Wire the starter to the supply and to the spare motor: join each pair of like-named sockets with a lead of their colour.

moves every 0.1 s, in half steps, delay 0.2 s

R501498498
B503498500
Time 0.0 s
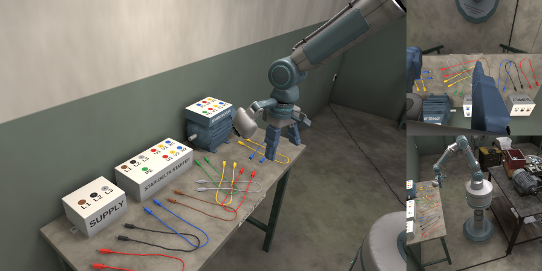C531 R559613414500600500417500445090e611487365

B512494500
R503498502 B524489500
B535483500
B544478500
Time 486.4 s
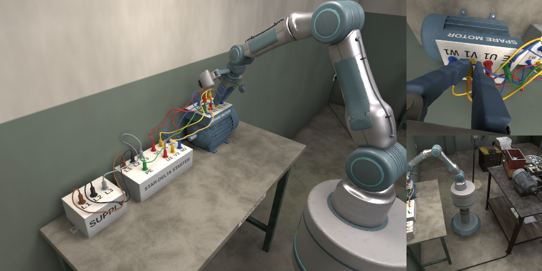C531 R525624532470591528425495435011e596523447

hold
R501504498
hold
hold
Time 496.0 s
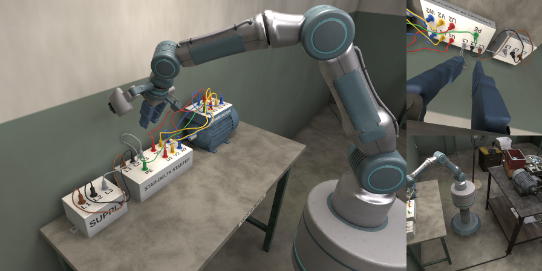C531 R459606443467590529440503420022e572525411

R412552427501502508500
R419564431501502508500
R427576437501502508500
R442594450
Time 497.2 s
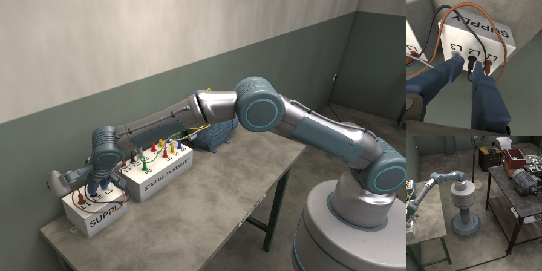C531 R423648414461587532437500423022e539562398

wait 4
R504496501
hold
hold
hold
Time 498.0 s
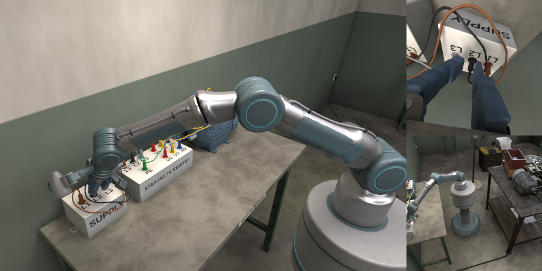C531 R424649414461587532437500422022e539562398

R493506503498500499500
R484516509498500496500
R481520513
R484514516
R493504514
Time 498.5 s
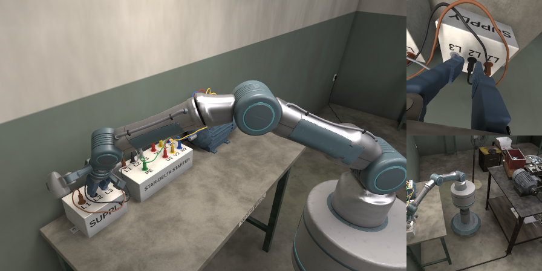C531 R422651415463587531437500422022e537566399

R498500510
hold
hold
hold
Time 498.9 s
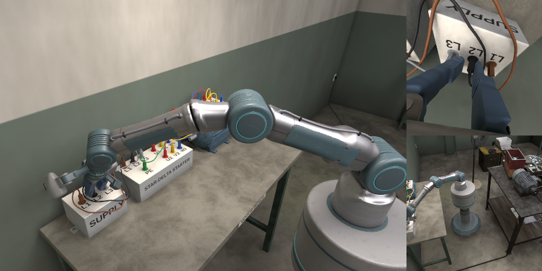C531 R419653417463588531437501422022e535571400

R503498502500500500478
hold
hold
hold
hold
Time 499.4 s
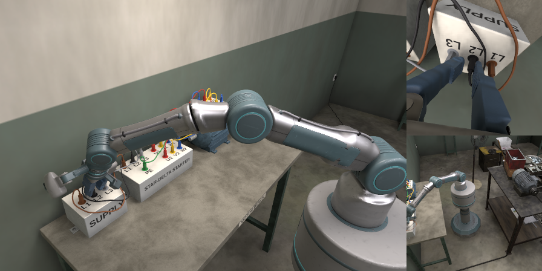C531 R418653418463588530437500422016e535572400

hold
hold
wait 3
R506502502503500507500
R508506499502500511500
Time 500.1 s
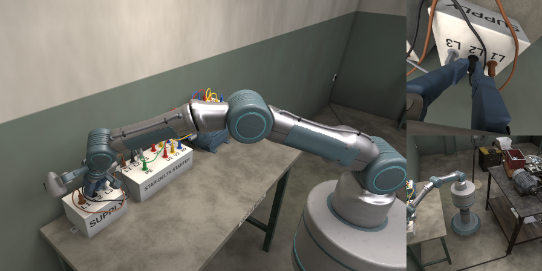C531 R418653418463588530437500422012e535572400

R509512497
R508518499
R508518499
hold
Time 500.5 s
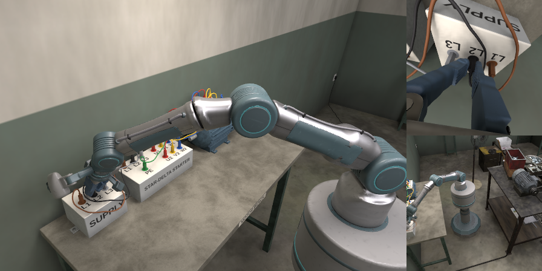C531 R419653418457585531437497422012e536568400

R507510500
R507504500
R507502500
hold
hold
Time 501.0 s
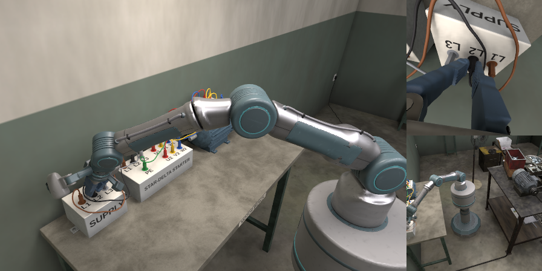C531 R419653418458585531437498422012e536568400

R503496500500500500500
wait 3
R506496499500500500510
R506496499500500500506
hold
hold
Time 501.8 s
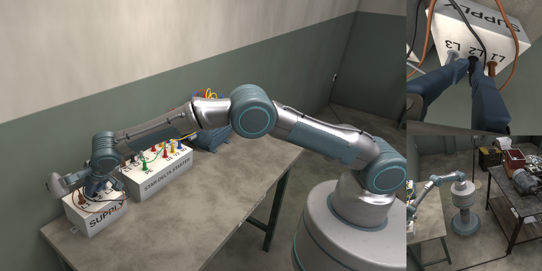C531 R419653418458585531437498422012e536568400

hold
R507494497
R512486494
R517472490
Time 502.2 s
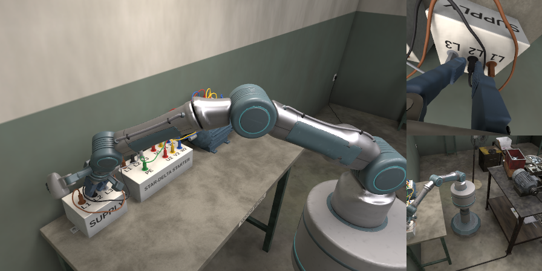C531 R419653417458585531437498422018e536568400

R519456487
R524444483
R527430482
R523412484
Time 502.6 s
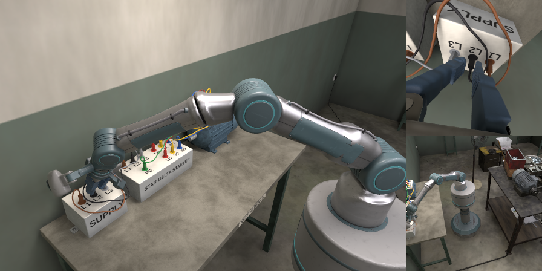C531 R421648416458585531437498422018e539563399

R519406487
R520418485499502502500
R535436474
R566452451
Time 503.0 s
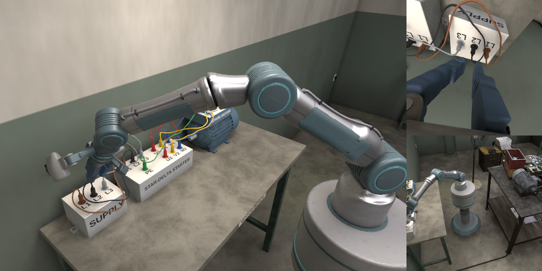C531 R426632412458585531437498422018e545552397

R585470435502500501512
R578496440500500500500
R556518458500500497500
R528526481
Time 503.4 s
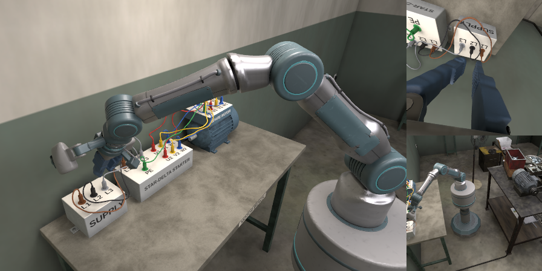C531 R437621403457585531437497423018e555539393

R510520492
R506510499
hold
hold
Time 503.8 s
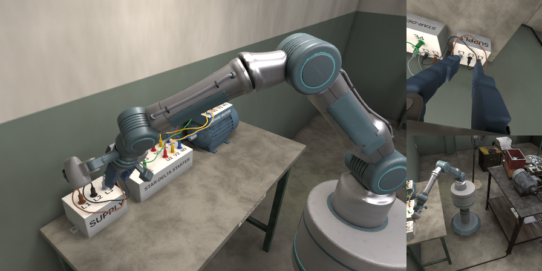C531 R444626397458585531437497423030e559536391

hold
hold
hold
R503496500
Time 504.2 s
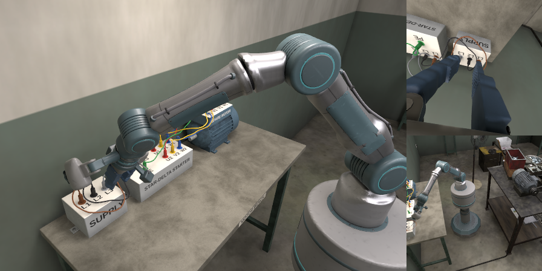C531 R445626397458585531437497423030e559536391

hold
hold
hold
hold
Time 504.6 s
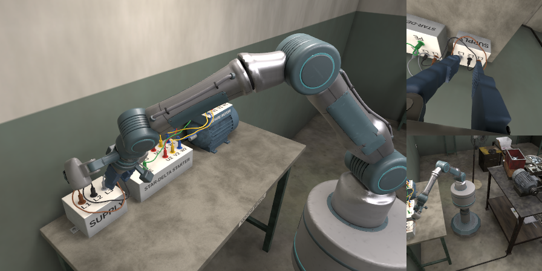C531 R445626397458585531437497423030e559536391

hold
hold
hold
hold
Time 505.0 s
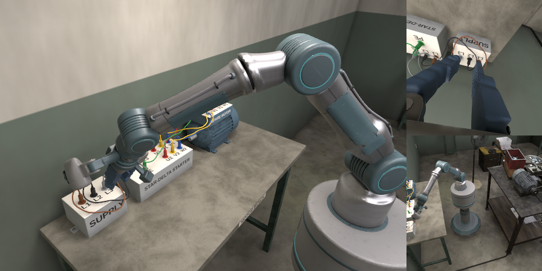C531 R445626397458585531437497423030e559536391

done
